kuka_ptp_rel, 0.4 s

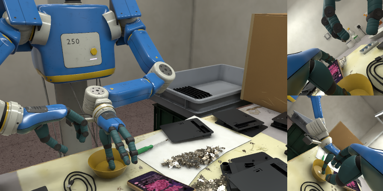R joints 43 45 -21 68 -65 86 104, 599 -191 857, -2 45 -89, -3 89 45, 29, tips 15 25 125, 21 68 125, 4 69 125. L joints 52 13 -65 86 -21 -75 87, 655 -95 800, 60 -5 -80, -80 -4 -60, 96, tips 15 6 124, 21 -106 124, 4 -106 125. Torso joints 502. Base. Camera 1134 -313 1155, -81 48 -33, 51 86 0

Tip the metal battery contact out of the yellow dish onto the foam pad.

R: PTP_REL {A1 0.02, A2 -0.02, A3 -0.01, A4 -0.08, A5 0.00, A6 0.02, A7 -0.03}
R: GRIP(29.0)
L: PTP_REL {A1 -0.27, A2 0.09, A3 -0.06, A4 0.68, A5 -0.15, A6 -0.47, A7 -0.13}
L: SET_thumb({thumb_x 0.0, thumb_y 5.0, thumb_z -0.8})
